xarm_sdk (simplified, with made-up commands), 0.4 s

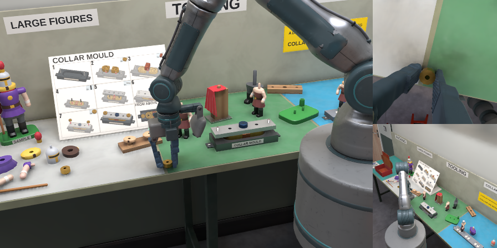R 399 371 16, 0 0 -100, -26 -97 0, 28. Base. Camera -608 779 691, 81 -37 -45, -44 -90 -5
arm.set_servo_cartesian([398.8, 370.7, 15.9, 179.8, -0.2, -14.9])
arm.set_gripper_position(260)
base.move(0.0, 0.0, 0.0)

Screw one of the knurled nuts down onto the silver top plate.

arm.set_servo_cartesian([400.8, 363.4, 36.8, 179.8, -0.2, -14.9])
arm.set_gripper_position(9)
